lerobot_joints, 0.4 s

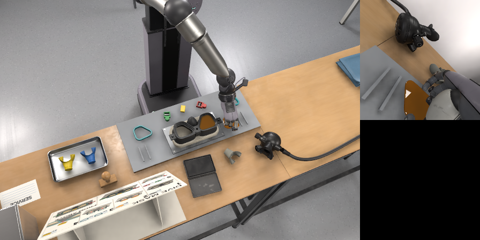R joints 117 -5 28 83 82 30 -74, 590 27 26, 1 6 -100, 99 -12 0, 31, tips 13 9 92, 13 69 91, 5 37 57, -8 34 51. Torso joints 825. Base. Camera 1108 -427 1163, -45 20 -87, 32 94 5
{"j1.pos": 117.4, "j2.pos": -4.6, "j3.pos": 28.1, "j4.pos": 83.4, "j5.pos": 82.3, "j6.pos": 30.2, "j7.pos": -74.3, "grip.pos": 38, "thumb_x.pos": 13.0, "thumb_y.pos": 9.4, "thumb_z.pos": 91.6, "index_x.pos": 13.0, "index_y.pos": 69.1, "index_z.pos": 91.2, "middle_x.pos": 5.2, "middle_y.pos": 36.7, "middle_z.pos": 57.4, "ring_x.pos": -8.2, "ring_y.pos": 34.1, "ring_z.pos": 51.1, "t1.pos": 825.3, "forward.pos": 0.0, "left.pos": 0.0, "turn_left.pos": 0.0}

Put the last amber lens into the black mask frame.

{"j1.pos": 129.3, "j2.pos": 14.1, "j3.pos": 30.6, "j4.pos": 93.7, "j5.pos": 89.9, "j6.pos": 22.8, "j7.pos": -93.4, "grip.pos": 20, "thumb_x.pos": 13.1, "thumb_y.pos": 17.1, "thumb_z.pos": 89.8, "index_x.pos": 13.8, "index_y.pos": 60.7, "index_z.pos": 89.2, "middle_x.pos": 5.2, "middle_y.pos": 36.7, "middle_z.pos": 54.5, "ring_x.pos": -8.2, "ring_y.pos": 35.9, "ring_z.pos": 48.2, "t1.pos": 825.3, "forward.pos": 0.1, "left.pos": 0.0, "turn_left.pos": 0.0}
